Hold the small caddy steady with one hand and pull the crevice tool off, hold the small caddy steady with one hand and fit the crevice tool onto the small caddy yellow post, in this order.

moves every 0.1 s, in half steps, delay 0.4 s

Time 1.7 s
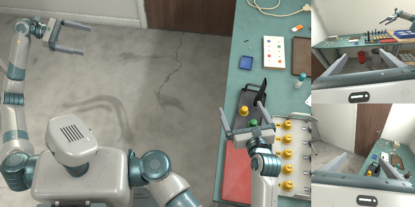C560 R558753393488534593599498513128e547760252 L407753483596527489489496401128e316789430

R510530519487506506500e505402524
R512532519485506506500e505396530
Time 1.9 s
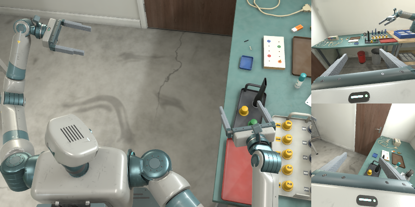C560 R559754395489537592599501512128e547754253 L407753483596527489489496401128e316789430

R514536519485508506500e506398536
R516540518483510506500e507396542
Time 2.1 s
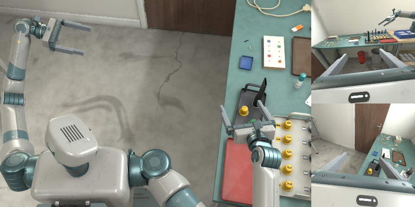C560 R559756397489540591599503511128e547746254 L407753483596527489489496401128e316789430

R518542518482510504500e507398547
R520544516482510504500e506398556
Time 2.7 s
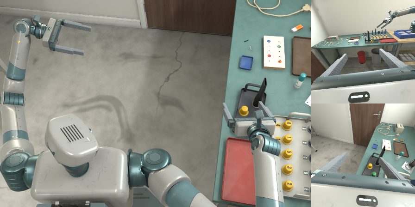C560 R563766402493552585600509503128e549722261 L407753483596527489489496401128e316789430

R527554503482512500500
R526554499482512500500
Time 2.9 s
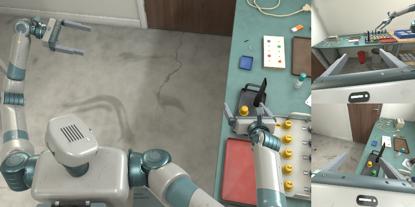C560 R565770403494556582600510500128e549714266 L407753483596527489489496401128e316789430

R526554497482512498500
R527552493484512498500
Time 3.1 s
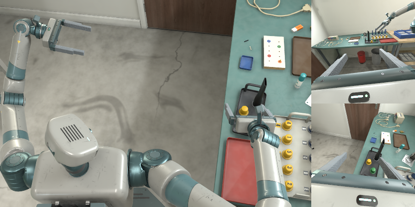C560 R567774404497561579599510496128e550707271 L407753483596527489489496401128e316789430

R527550491484512498500
R525548489483512496500
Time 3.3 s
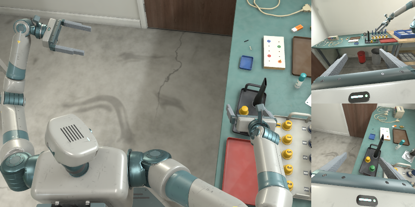C560 R570779405499565576599511492128e550700277 L407753483596527489489496401128e316789430

R525546487483512496500
R523544485485510496500
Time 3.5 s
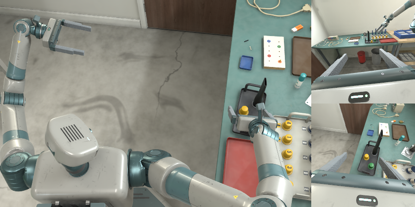C560 R571782405501568574599510489128e551695283 L407753483596527489489496401128e316789430

R523540485487510495500
R520538484488508497500
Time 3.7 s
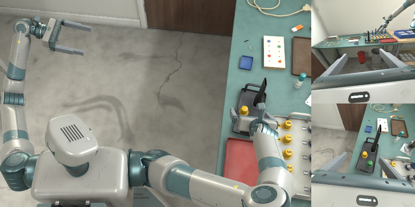C560 R574788404504572569598509485128e552691289 L407753483596527489489496401128e316789430

R518534484488508497500
R516530484490506497500
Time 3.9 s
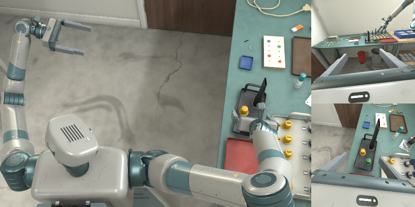C560 R576792403508575566598507481128e552687295 L408753483596527489489496401128e316789430

R515524486491506495500
R513520487494506497500
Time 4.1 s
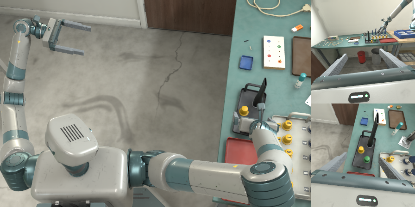C560 R578795402510577563598505478128e552684301 L407753483596527489489496401128e316789430

R511514489494504497500
R507510491
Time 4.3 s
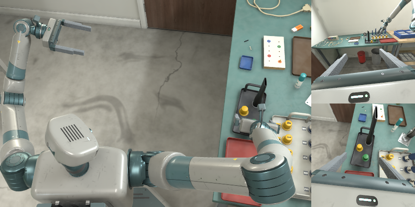C560 R580798401512579560597504476128e553682306 L408753483596527489489496401128e316789430

R505506493496502498500
hold
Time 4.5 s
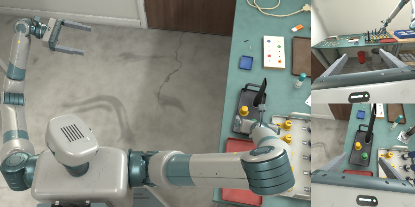C560 R581800400513580558597502475128e553681310 L408753483596527489489496401128e316789430

R500500496
hold
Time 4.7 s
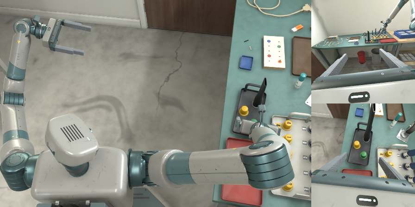C560 R582802399515581556596501473128e553680313 L407753483596527489489496401128e316789430

hold
hold
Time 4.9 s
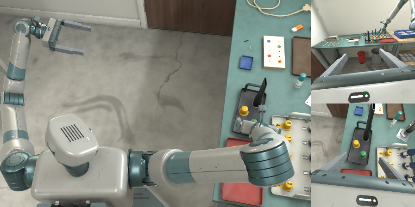C560 R583803399515582555596500473128e553679314 L408753483596527489489496401128e316789430

hold
R498496496
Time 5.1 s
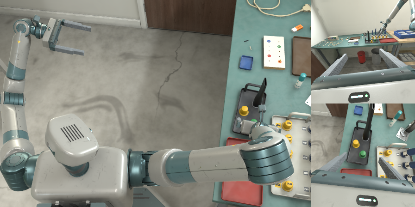C560 R583803399515582555596500473128e553679315 L407753483596527489489496401128e316789430

hold
R496494496
R498496496
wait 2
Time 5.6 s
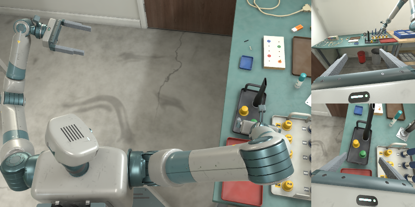C560 R583803399515582555596500473128e553679315 L407753483596527489489496401128e316789430

R500508504500500500460 L509504493496500500500
R501520512500500500460 L523512487492498499500
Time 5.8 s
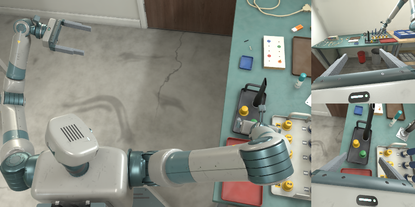C560 R583803399515582555596500473128e552679315 L407753483596527489489496401128e316789430

R505538526500500500460e534520551 L538522482486498500500
R508550535502500500460e543530564 L550528478480496498497
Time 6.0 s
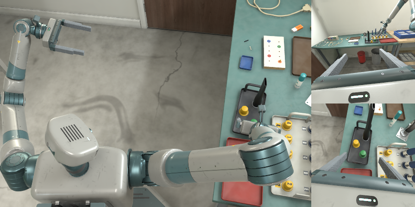C560 R582803399515582555596500473128e552679315 L407753483596527489489496401128e316789430

R511558541502500500462e548538573 L562534475476496499500
R512560539e547540575 L571538472472494499500
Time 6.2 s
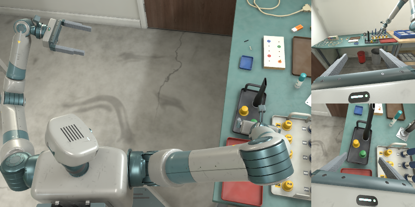C560 R583803399515582555596500473110e553679315 L408754482596527488489495401128e316789430

R510552533e539536566 L575544470470494499500
R507542525e530530555 L579544467470494497500
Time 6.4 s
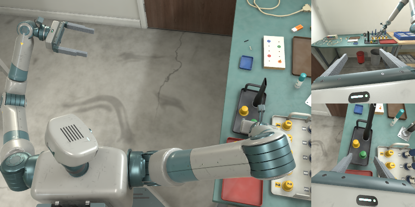C560 R583807401515582555596500473072e555680319 L412756481596526488490491401126e317790430

R504530520e523522542 L579546465470494497500
R502520514500500498495e515518530 L579544465470494497496
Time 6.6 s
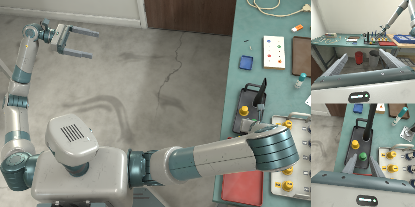C560 R584810404515582555596500473048e559683324 L415758480596525488491486401125e318793429

R501512508e510512521 L581544467470494497500
R498504502500500500460 L581544467468494498500
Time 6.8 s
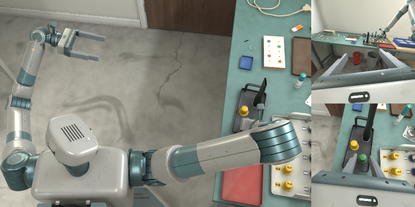C560 R585816408515582555596501473048e562686329 L424762477596524487493476403125e320796429

R498500500500500500460 L581546469468494498500
R498498498500500500490 L581544467468494500500
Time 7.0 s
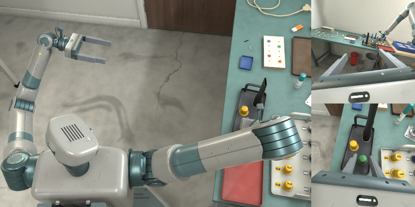C560 R586819410515582555596500473043e564688333 L430766474597522487495467406125e323800428

R498498498500500500490 L581546467470494499500
R498498500500498500490 L581544469470494499497
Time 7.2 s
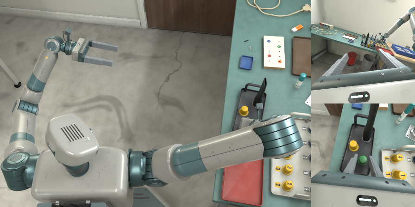C560 R586820410516582555596500473031e565689335 L437770472597520486496459409121e326804428

R496498502500494500500 L581546469470494497500
R494498505500486500500 L581546467468494498500
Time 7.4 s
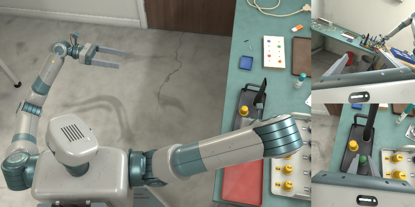C560 R586820410516582555596500473030e565689335 L444774469597519486497450413121e329807427

R493498509500476500500 L581546467468494498500
R491496513502468500500 L581546467468494500497
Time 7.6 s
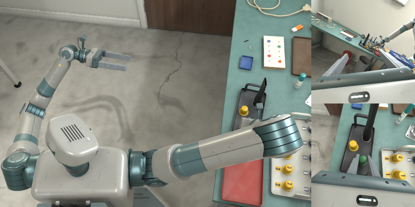C560 R586820410516582555596500473030e565689335 L451778467597518486499443418119e332810426

R490496517502460500500 L581544469470494499500
R490496519502456500500 L581544469470494499500
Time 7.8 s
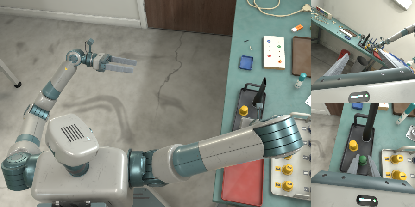C560 R586820411515582555597500474030e566690335 L458782464598516486500436423118e335813425

R490496521502454500500 L581546469470494497500
R492496523502454500500 L581546469470494497497e562538479
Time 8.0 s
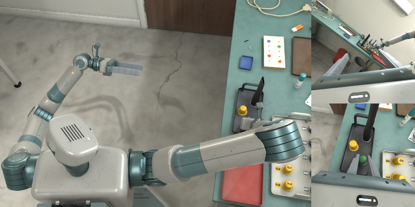C560 R585820412511582556598500481030e567691332 L464786462598514486500429430115e339816424

R492496523500454500500 L581546469468494500500e564538477
R494496523500456500500 L581544471468494500500e564532477
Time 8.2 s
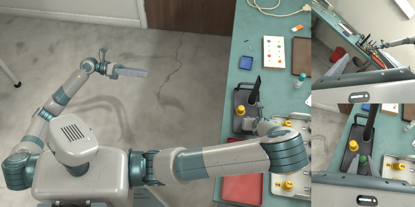C560 R585820413504582557600500493030e569695326 L471790459598513487501423437115e343819423

R494496523500456500500 L583544471468494500500
R494496523502456500500 L583544471470494499497
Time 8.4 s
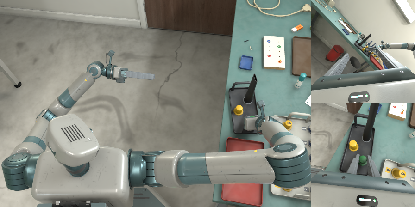C560 R584820415496582557600500506030e572702319 L478794457599511487502417444112e347821422

R497496525502454500500 L584544473470492499500
R497496525502454500500 L584542475470492499500
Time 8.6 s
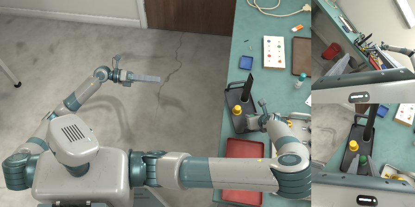C560 R584820417489582556598500520030e575710315 L485798454599510488502413452112e352825420

R497496525502454500500 L586540476470494499500
R497496525500454500500 L586538478472494499497
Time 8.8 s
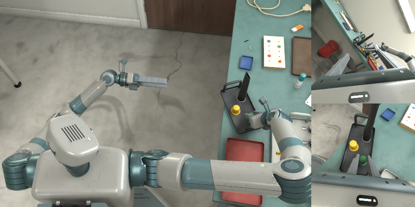C560 R583820419482582554595500532030e578717313 L492801452599508488503408460109e358827418

R498496522500454500500 L586534480472494499500
R498496522500454500500 L585532483474494499500
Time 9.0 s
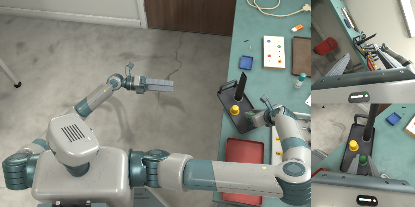C560 R583820421475582551590500544030e580723314 L499805450599507489504405468109e363829416

R498498520502458500500 L581528485476494499500
R498498520502460500500 L573524488478494498500
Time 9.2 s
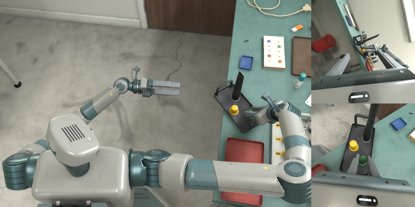C560 R583820423470582548585500553030e583728316 L505808449599506490504403475109e368831414

R500498516500468500500 L559518491482496500500
R499498512500474500500 L546514495486496500497
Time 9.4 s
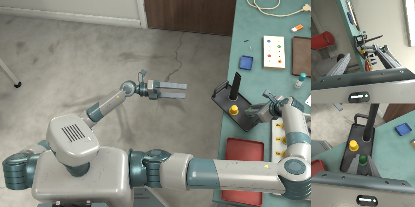C560 R583820425462582542574500567030e584733320 L514812447600505491504401485106e374832412

R499498506500484500500 L528506497492498501497
L514502496
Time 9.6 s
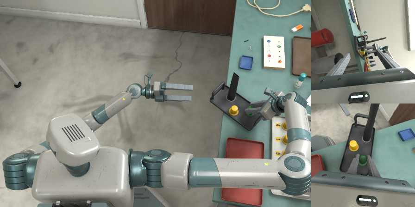C560 R583820427457582537566500576030e586737324 L521814446600504492503400492106e380833410

L504498498
hold
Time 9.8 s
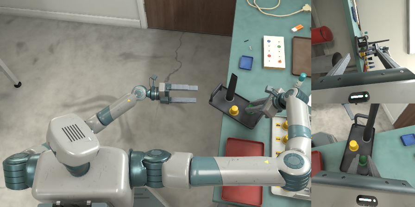C560 R584820429453582533558500582030e587741328 L526816445600504493503400497106e385833409

R498498498
hold
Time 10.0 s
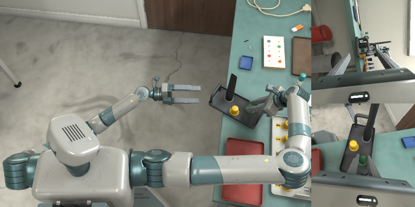C560 R584820429452582531554500584030e587743330 L528817445600503494503400500103e388833408

hold
hold
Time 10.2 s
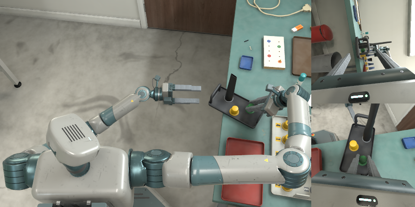C560 R584820429452582531554500584030e588744331 L529817445600504494504400500103e389832408

hold
hold
L496496496
hold
L496496496
L498496496
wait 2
